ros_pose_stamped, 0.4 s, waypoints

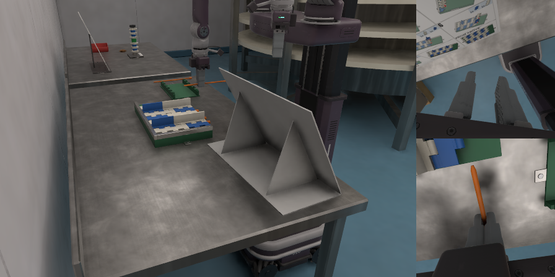R 368 -159 104, 0 0 -100, 0 -100 0, 5. L 269 258 311, -1 -1 -100, -49 -87 1, 30. Base. Camera 857 1133 520, -34 -83 -44, -93 38 0
right_pose: {position: {x: 0.3676, y: -0.1595, z: 0.1038}, orientation: {x: 1.000, y: 0.001, z: -0.001, w: 0.001}}
right_gripper: {position: 0.0048}
left_pose: {position: {x: 0.2693, y: 0.2577, z: 0.3113}, orientation: {x: 0.967, y: -0.255, z: -0.002, w: 0.005}}
left_gripper: {position: 0.0297}
base: {forward: 0.0000, left: 0.0000, turn_left: 0.000}

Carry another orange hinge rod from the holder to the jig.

right_pose: {position: {x: 0.3578, y: -0.1046, z: 0.1027}, orientation: {x: 1.000, y: 0.002, z: -0.002, w: 0.001}}
right_gripper: {position: 0.0000}
left_pose: {position: {x: 0.2687, y: 0.2585, z: 0.3113}, orientation: {x: 0.967, y: -0.256, z: -0.002, w: 0.006}}
base: {forward: 0.0001, left: -0.0001, turn_left: 0.000}
